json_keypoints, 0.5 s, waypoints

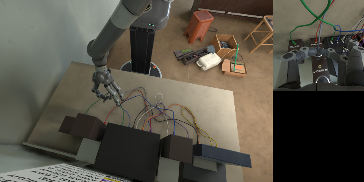R 637 -86 166, 57 14 -81, 1 98 18, 4, tips 0 -17 158, 30 95 176, 0 11 161, -30 95 176. Base. Camera 876 158 863, -42 -10 -90, -22 98 0
{"arm": {"points": [568.7, -103.1, 263.4, 636.9, -98.0, 164.0, 637.1, -74.3, 168.3], "thumb": [0.0, -16.7, 158.4], "index": [30.3, 94.7, 176.1], "middle": [0.0, 10.7, 160.9], "ring": [-30.3, 95.0, 176.2]}, "base": [0.0, 0.0, 0.000]}

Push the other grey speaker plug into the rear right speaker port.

{"arm": {"points": [582.3, -100.8, 311.6, 649.8, -90.2, 212.5, 649.7, -70.4, 216.6], "thumb": [0.0, -8.8, 154.5], "index": [30.3, 93.2, 176.6], "middle": [0.0, -1.4, 154.0], "ring": [-30.3, 93.5, 176.7]}}
